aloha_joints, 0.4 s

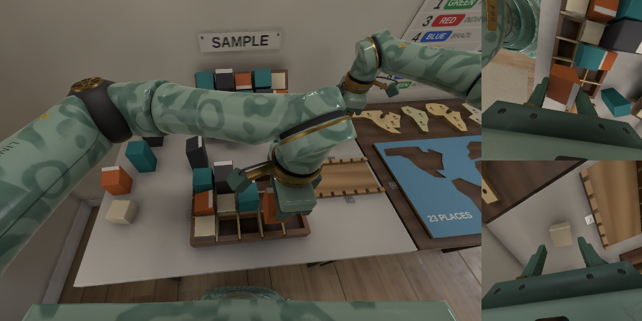R joints 99 37 -103 64 -112 92 -82, 620 -308 101, 1 0 -100, -99 16 -1, 61. L joints 91 -3 -84 109 -140 123 -18, 321 -77 166, 0 1 -100, 100 8 0, 48. Torso joints 265. Base. Camera 169 -1 529, 57 0 -82, -1 -100 0
[1.590, -0.045, -1.472, 1.899, -2.436, 2.149, -0.311, 0.44, 1.735, 0.644, -1.797, 1.113, -1.962, 1.603, -1.429, 0.55, 0.265, 0.000, 0.000, 0.000]

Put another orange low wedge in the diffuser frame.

[1.499, -0.035, -1.551, 1.878, -2.504, 2.064, -0.287, 0.34, 1.735, 0.644, -1.797, 1.114, -1.962, 1.603, -1.429, 0.55, 0.265, 0.000, 0.000, 0.000]
